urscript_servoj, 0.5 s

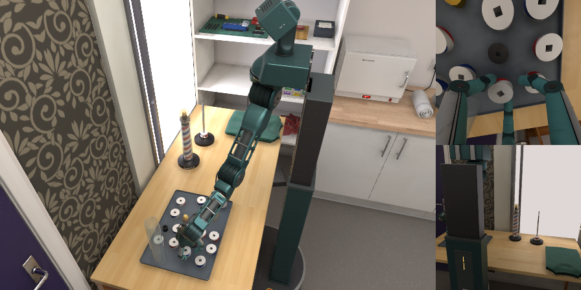R joints -69 33 40 -36 -91 -63, 294 379 46, -1 0 -100, -73 68 0, 49, tips 0 -34 153, 26 15 152, -30 17 153. Torso joints 767. Base. Camera -56 1059 1271, 23 -73 -64, -96 -29 -1
servoj([-1.2041, 0.5792, 0.7036, -0.6343, -1.5844, -1.0991])
rq_move(171)
set_thumb([0.000, -0.034, 0.153])
set_index([0.026, 0.015, 0.152])
set_middle([-0.030, 0.017, 0.153])
set_torso([0.767])
set_base([0.000, 0.000, 0.0000])

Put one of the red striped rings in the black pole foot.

servoj([-1.2039, 0.5884, 0.6733, -0.6343, -1.5675, -1.0869])
rq_move(173)
set_thumb([0.000, -0.032, 0.152])
set_index([0.027, 0.016, 0.152])
set_middle([-0.027, 0.016, 0.151])
set_torso([0.789])
set_base([0.000, 0.000, -0.0006])
